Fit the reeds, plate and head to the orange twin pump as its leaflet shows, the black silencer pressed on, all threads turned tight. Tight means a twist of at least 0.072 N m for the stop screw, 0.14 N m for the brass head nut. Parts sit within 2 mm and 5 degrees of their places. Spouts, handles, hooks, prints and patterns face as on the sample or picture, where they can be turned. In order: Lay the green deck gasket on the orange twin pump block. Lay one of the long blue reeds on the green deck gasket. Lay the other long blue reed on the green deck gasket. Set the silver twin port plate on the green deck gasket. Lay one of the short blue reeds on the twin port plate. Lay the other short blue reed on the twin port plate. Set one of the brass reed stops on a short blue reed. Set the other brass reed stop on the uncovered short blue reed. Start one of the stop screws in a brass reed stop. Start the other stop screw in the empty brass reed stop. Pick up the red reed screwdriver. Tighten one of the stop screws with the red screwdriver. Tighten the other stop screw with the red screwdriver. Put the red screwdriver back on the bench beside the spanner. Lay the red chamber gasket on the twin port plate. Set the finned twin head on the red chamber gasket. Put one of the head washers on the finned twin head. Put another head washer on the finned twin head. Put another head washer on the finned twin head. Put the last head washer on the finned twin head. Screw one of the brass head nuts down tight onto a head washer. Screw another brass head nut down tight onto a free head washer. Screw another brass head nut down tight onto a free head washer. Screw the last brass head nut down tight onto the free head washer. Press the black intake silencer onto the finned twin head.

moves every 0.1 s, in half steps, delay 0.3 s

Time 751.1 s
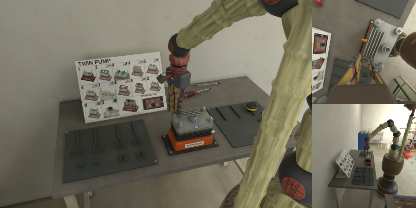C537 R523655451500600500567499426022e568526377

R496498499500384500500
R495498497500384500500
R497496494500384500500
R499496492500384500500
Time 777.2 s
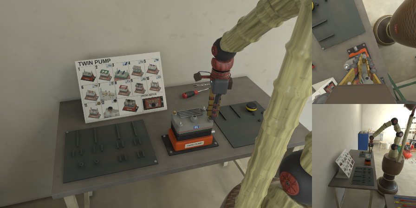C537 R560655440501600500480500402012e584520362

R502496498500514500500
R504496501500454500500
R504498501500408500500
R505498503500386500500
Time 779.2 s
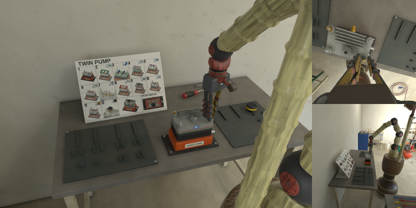C537 R557655441500600500578500563022e583520363

R503498493500382500500
R505498493500384500500
R505496493500384498484
R505496493500386498500
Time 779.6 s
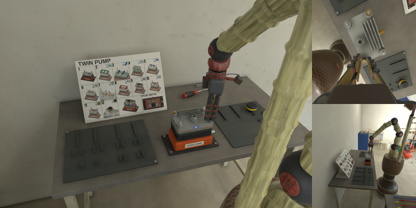C537 R557655440500600500501500600022e583520363

R505496495500396500500
R506498497500434500500
R504496497500476500500
hold
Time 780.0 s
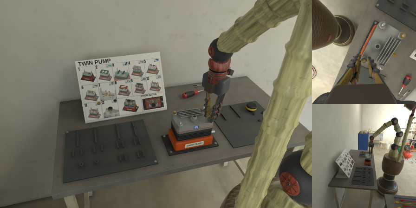C537 R557655439501600500425501566022e583519362

hold
hold
hold
hold
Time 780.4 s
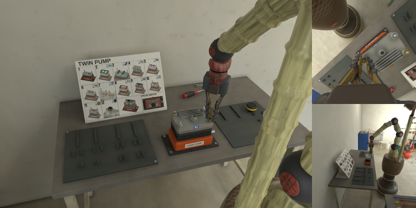C537 R558655439501600500409501541013e583519362

hold
R503496495
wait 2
R502496498500548500500
R498496498500596502500
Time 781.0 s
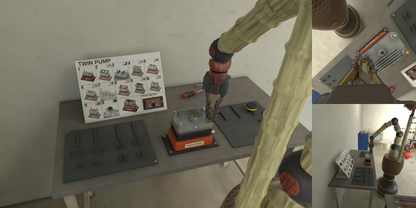C537 R558655439501600500409501541012e584519361

R498496500500616502500
R500496500500618502500
R500496502500618500500
R502496502500618500500
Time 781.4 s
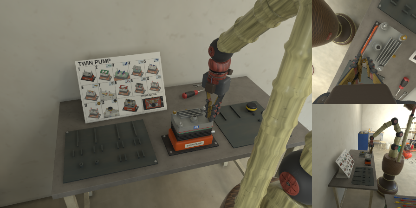C537 R557655439501600500428500569012e583519362

R504496501500618502500
R504496501500618502500
R506496501500618500500
R506496501500618500500
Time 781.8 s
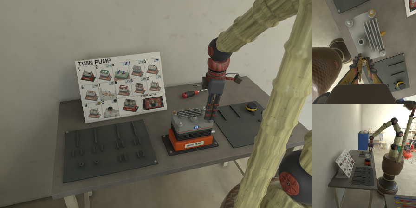C537 R557655441501600500518500598012e583520363

R508496499500618500500
R508496499500618500500
R510496496500618502500
R509496494500618502500
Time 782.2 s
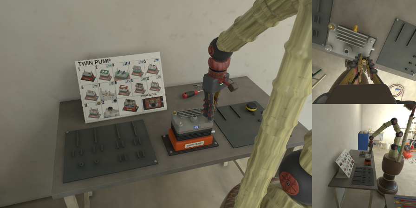C537 R557655442501600500587499550012e583520363

R509496494500618500500
R509496492498618500500
R509496490498618500500
R507496491500618500500
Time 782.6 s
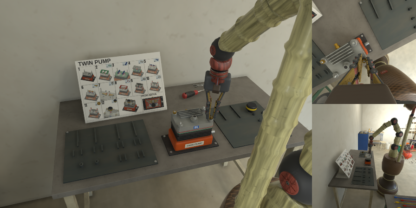C537 R559655442500600501597500476012e584520363

R506496489500618500500
R504496489500618502500
R502496489500618502500
R502496489500618502500
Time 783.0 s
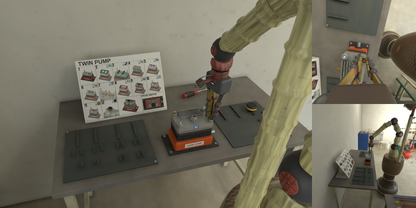C537 R560655441501600500534500406012e584520362

R500496490498618500500
R500496490498608500510
R501496492498566500500
R503496493500516500500
